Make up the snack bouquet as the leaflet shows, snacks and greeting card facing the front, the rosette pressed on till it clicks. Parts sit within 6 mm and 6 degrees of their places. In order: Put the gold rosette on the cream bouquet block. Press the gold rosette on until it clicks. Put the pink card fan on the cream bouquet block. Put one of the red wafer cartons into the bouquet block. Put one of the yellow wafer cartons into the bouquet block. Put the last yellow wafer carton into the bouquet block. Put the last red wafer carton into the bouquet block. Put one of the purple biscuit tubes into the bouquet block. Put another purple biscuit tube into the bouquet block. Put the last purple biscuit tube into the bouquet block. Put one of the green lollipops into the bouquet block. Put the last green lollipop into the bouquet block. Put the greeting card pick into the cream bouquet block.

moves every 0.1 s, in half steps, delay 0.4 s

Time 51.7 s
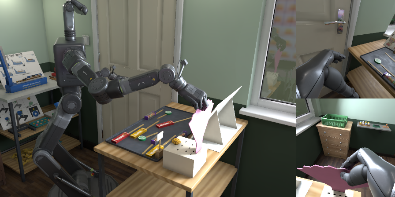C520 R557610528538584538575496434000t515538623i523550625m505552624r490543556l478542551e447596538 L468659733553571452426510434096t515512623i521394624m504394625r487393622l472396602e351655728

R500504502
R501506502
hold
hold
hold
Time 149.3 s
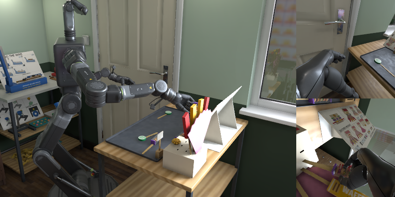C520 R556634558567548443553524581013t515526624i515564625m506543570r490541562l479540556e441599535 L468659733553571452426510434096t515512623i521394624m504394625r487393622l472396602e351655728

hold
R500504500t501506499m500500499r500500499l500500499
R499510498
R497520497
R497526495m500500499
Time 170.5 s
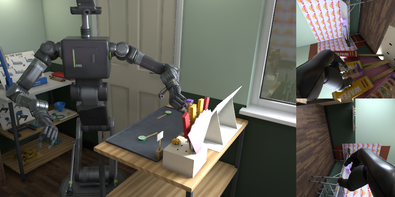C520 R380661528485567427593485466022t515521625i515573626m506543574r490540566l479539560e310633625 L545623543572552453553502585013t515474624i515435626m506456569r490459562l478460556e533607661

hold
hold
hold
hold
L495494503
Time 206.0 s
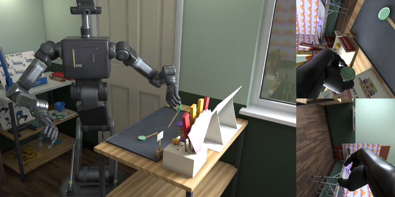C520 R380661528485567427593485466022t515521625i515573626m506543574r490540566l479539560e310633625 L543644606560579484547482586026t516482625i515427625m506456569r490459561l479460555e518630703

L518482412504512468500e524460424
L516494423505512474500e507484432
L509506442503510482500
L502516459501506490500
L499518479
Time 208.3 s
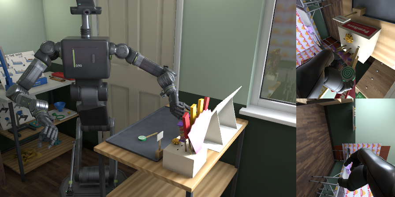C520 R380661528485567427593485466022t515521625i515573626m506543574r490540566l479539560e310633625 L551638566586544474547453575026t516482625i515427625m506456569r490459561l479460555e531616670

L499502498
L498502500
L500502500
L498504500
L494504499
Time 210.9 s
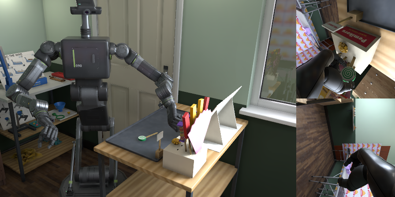C520 R380661528485567427593485466022t515521625i515573626m506543574r490540566l479539560e310633625 L548652561585545475547453575030t515485625i515424625m506456569r490459561l479460555e525624666

Lr500500502l500500501
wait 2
L490492506
L479488509
L467482514500502500500
L460480521501504502500t499502500i500498500
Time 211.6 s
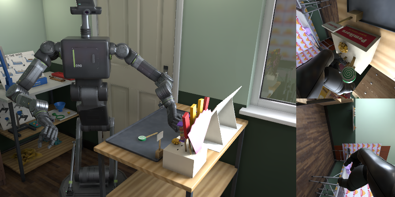C520 R380661528485567427593485466022t515521625i515573626m506543574r490540566l479539560e310633625 L548652561585545475547453575036t516489625i515418625m506456574r491460566l478461559e525624666

L457484532506508510500
L460494543511512515500
L466504553515516520500t500501500
L469512556519518523500e523466541
L468516554522518526500
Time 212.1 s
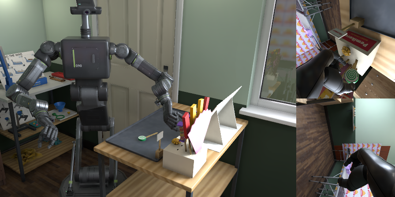C520 R380661528485567427593485466022t515521625i515573626m506543574r490540566l479539560e310633625 L541649564584547473549453573037t515489625i515417625m506456574r491460566l478461559e526623668

L465518549522518528500
L460520543524516527500
L457522539526514527500
L456522534527514525500
L455522530527514525500
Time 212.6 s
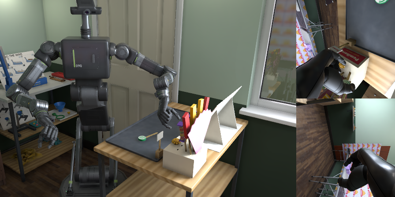C520 R380661528485567427593485466022t515521625i515573626m506543574r490540566l479539560e310633625 L533653577569566470568454558039t515491625i515416625m506456574r491460566l478461559e531616677

L454524525528512526500
L455524522529512524500
L456524520529512522500
L456524520531512523500
L458524518531510523500
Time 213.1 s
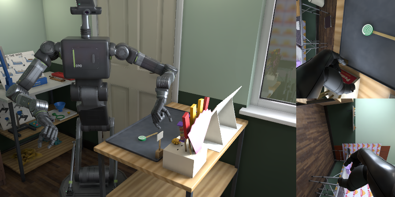C520 R380661528485567427593485466022t515521625i515573626m506543574r490540566l479539560e310633625 L521660586549585480584461538039t515491625i515416625m506456574r491460566l478461559e533612678

L459524514529512522500
L459524514530512520500
L462524513532512521500
L462524513532510519500
L462524511530510518500
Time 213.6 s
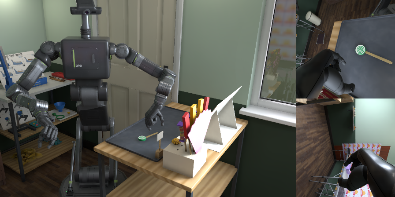C520 R380661528485567427593485466022t515521625i515573626m506543574r490540566l479539560e310633625 L510667592529596500594471519039t515491625i515416625m506456574r491460566l478461559e530617670

L462524511532512519500
L463524509532512519500e470516449
L465520508529510518500e475506452
L469516509525508515500e481500460
L478512507520506511500e486496467
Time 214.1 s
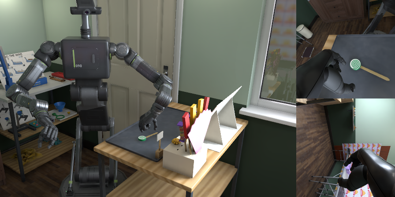C520 R380661528485567427593485466022t515521625i515573626m506543574r490540566l479539560e310633625 L500674596514596525599485503039t515491625i515416625m506456574r491460566l478461559e523624658

L484508504513504507500e489498477
L493502502505502503500e495498488
hold
hold
hold
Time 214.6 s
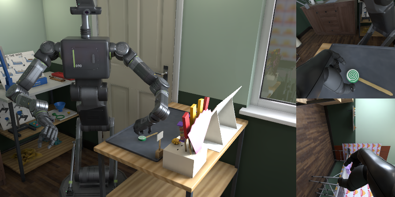C520 R380661528485567427593485466022t515521625i515573626m506543574r490540566l479539560e310633625 L492678598504589545600498494039t515491625i515416625m506456574r491460566l478461559e517626647

hold
L500498502
L500500502
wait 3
L497504505
L498512510e506496501
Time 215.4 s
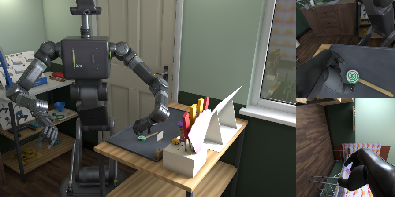C520 R380661528485567427593485466022t515521625i515573626m506543574r490540566l479539560e310633625 L492679598504588547600500493039t515491625i515416625m506456574r491460566l478461559e516626646

L497526514e507494504
L498534514500500500500e501500502
L498536514
L498532514
L498522510
L498514508
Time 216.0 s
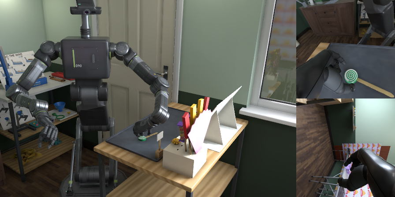C520 R380661528485567427593485466022t515521625i515573626m506543574r490540566l479539560e310633625 L492683600504588547600499493039t515491625i515416625m506456574r491460566l478461559e517625646

hold
hold
Lt500498500i501503500
Lt500496500i501505500
Li500505500
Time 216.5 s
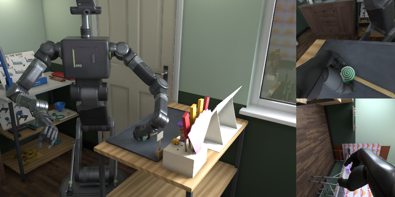C520 R380661528485567427593485466022t515521625i515573626m506543574r490540566l479539560e310633625 L492689602504588547600500493039t515491625i515416625m506456574r491460566l478461559e516627647

Li499505500
Lt499496500i499505500
Lt499496500i500505500
Lt499496500i500505500
Lt499496500i500505500
Lt499495500i500506500
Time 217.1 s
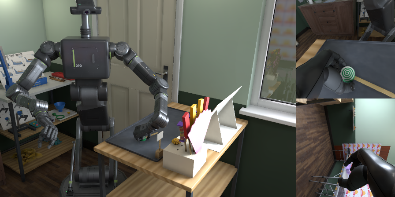C520 R380661528485567427593485466022t515521625i515573626m506543574r490540566l479539560e310633625 L492689602504588547600500493034t516488625i515421626m506456574r491460566l478461559e516627647

Li500506500
Lt499495500i500506500
Li500505499
Lt500495499m500500498r499500498l501500498
L500496502500500500500t500493499i501507499m500500497r500500497
L500490502m500500497r500500497l500500497
L500474502t500494499m500500497r500500497
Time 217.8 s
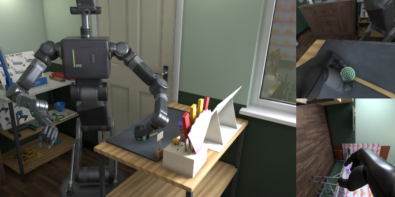C520 R380661528485567427593485466022t515521625i515573626m506543574r490540566l479539560e310633625 L492689602504588547600500493027t516484625i515427626m506457574r491460566l478461559e516627647

L500460502
L500450502
L498446501
L498454501
L498466501
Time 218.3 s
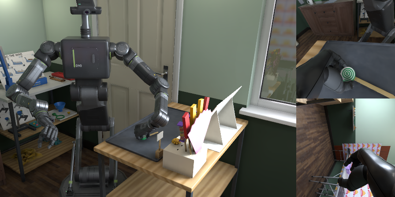C520 R380661528485567428593485466022t515521625i515573626m506543574r490540566l479539560e310633625 L492687602503588547600500493026t515483625i516428626m506456570r490460562l478461556e517627648

L498482501
hold
hold
L500498502
hold
